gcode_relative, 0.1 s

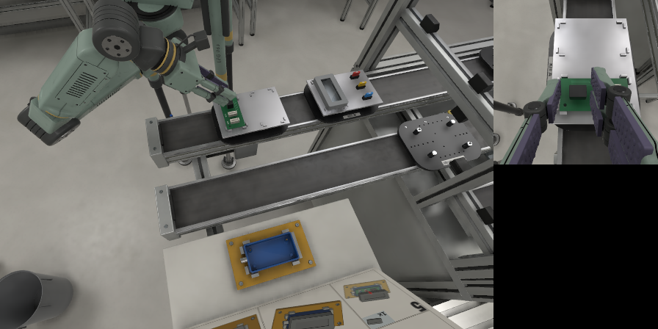R 428 202 104, -24 63 -74, 94 35 0, 31. Base. Camera 834 279 568, -43 -1 -90, -9 100 4

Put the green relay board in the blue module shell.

G91 G1 X-0.1 Y1.9 Z-6.3
